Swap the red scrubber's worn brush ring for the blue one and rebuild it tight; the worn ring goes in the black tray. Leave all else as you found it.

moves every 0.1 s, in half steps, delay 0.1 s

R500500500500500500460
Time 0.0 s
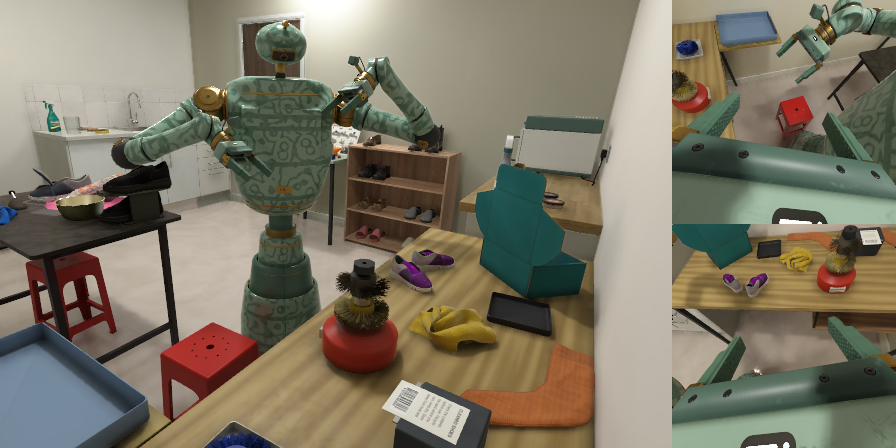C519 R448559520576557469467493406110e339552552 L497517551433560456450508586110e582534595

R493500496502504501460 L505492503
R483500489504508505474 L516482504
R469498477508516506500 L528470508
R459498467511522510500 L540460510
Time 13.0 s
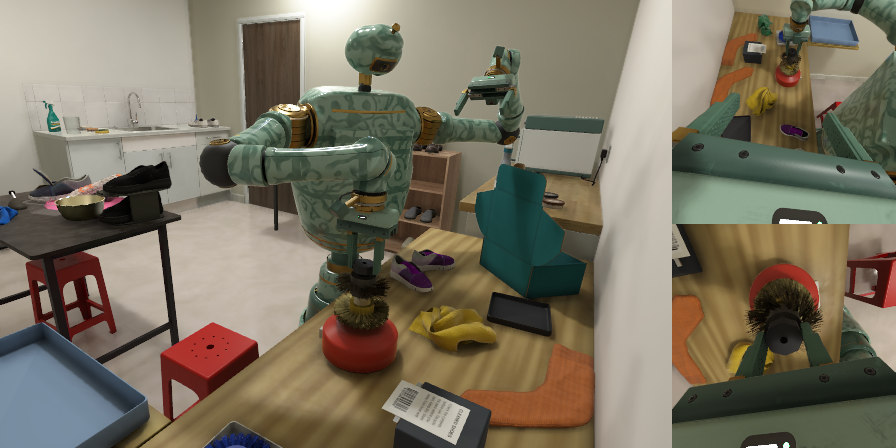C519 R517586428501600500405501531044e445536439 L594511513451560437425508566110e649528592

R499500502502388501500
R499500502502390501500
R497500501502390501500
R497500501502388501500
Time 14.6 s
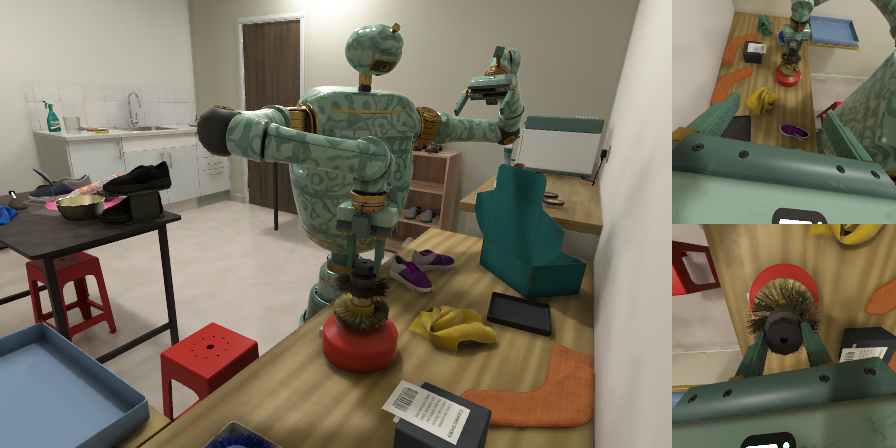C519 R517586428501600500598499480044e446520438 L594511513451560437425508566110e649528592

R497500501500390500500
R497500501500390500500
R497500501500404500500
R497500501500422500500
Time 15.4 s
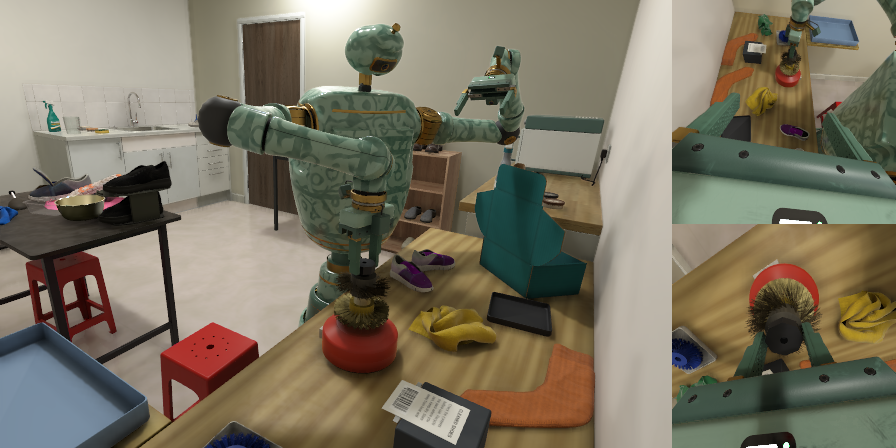C519 R517586428500600500573500568058e447516438 L594511513451560437425508566110e649528592

R500498500500588500500
R502500501500606500500
R500500500498612499500
R500500500498614499500
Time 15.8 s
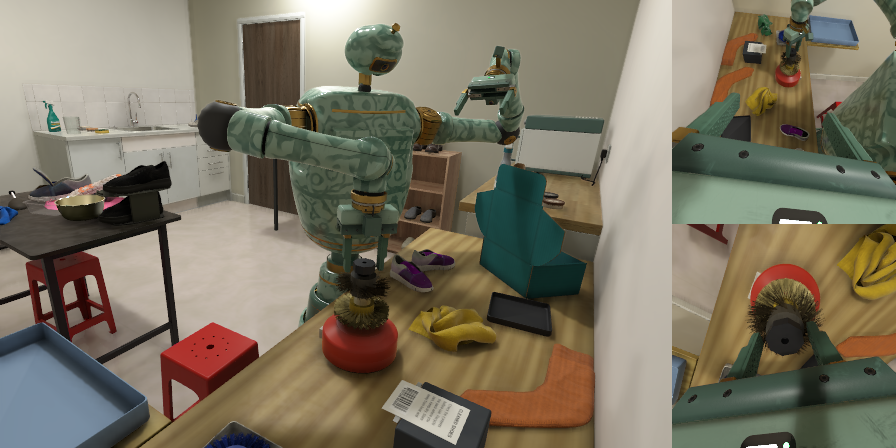C519 R517586428500600500600500499058e446519438 L594511513451560437425508566110e649528592

R500498500498614499500
R500498500500614500500
R500498500500614500500
R500500500500616500500
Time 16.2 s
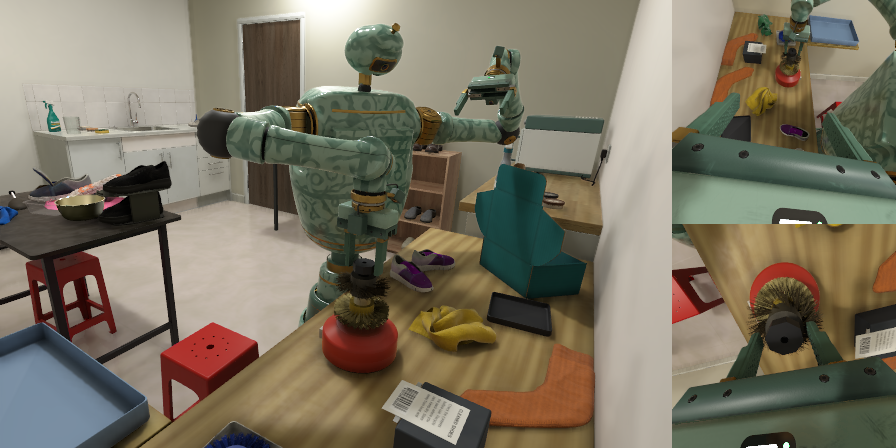C519 R517586428500600500567500425058e446523438 L594511513451560437425508566110e649528592

R499500502498616499500
R499500502498614499500
R499500502500614500500
R500500500500614500500
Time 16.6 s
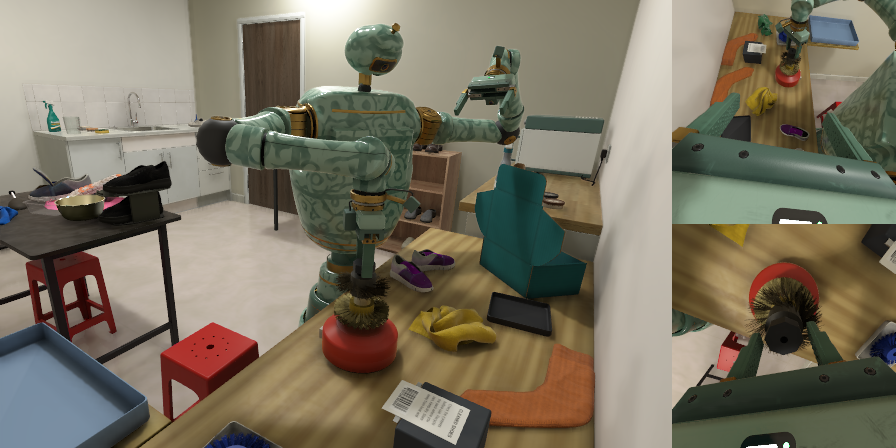C519 R517586428500600500499500400058e445526438 L594511513451560437425508566110e649528592

R500500500499614502500
R500498500499616502500
R500498500500614500500
R500500500498614499500
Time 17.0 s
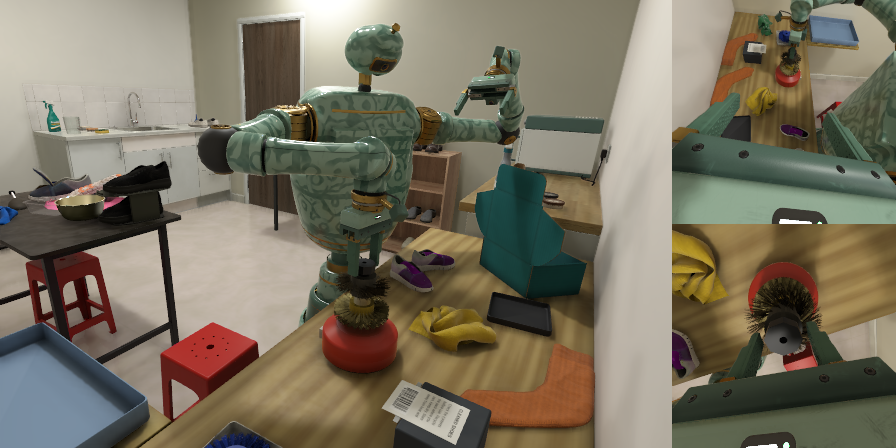C519 R517586428500600500425500433058e445530438 L594511513451560437425508566110e649528592

R499500502497614501500
R499500502499614502500
R502500501500612500500
R500500500498616499500
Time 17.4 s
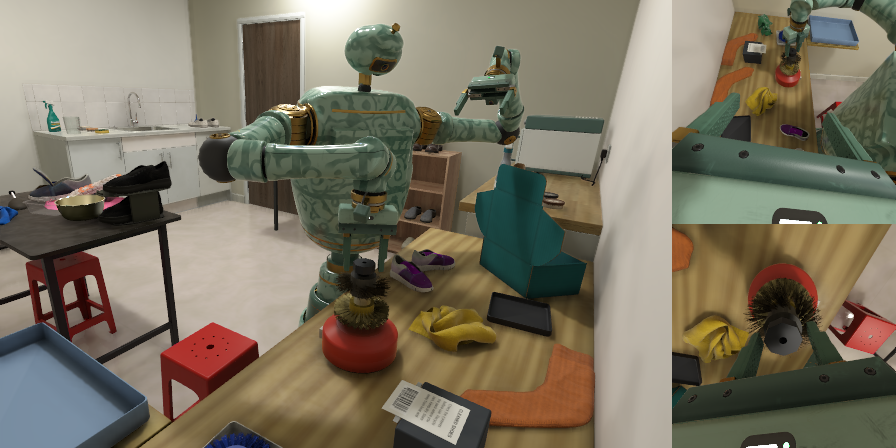C519 R517586428500600500402500520058e446535439 L594511513451560437425508566110e649528592

R499498502498616499500
R499498502500614500500
R502500501500614500500
R500500500500612500500
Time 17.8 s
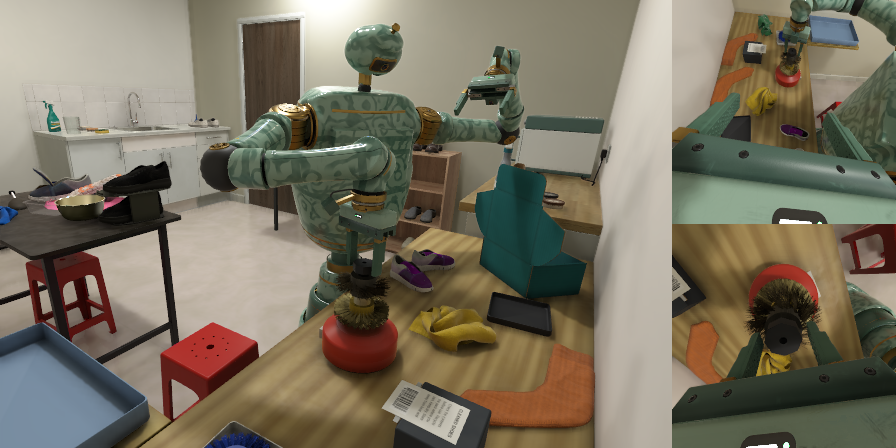C519 R517586428500600500449500586058e446540440 L594511513451560437425508566110e649528592

R500500500500598500500
R499500502499578502481
R499500502499548502500
R500498500500522500500
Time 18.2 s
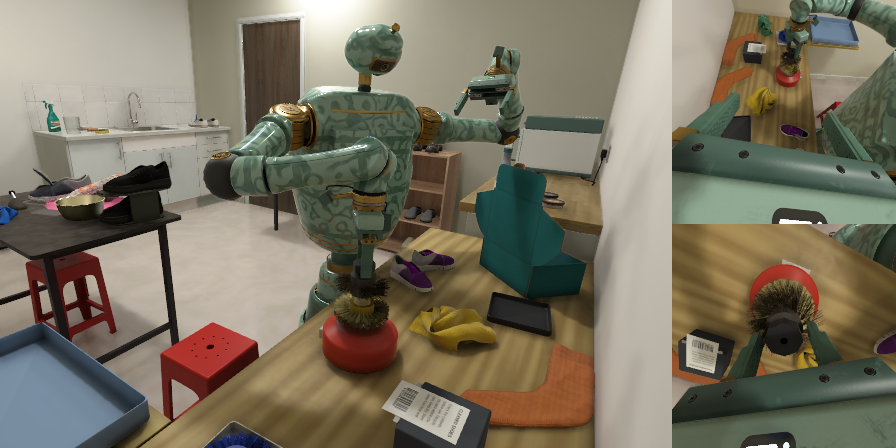C519 R517586428500600500504500600045e447543440 L594511513451560437425508566110e649528592

hold
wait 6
R499496502
hold
hold
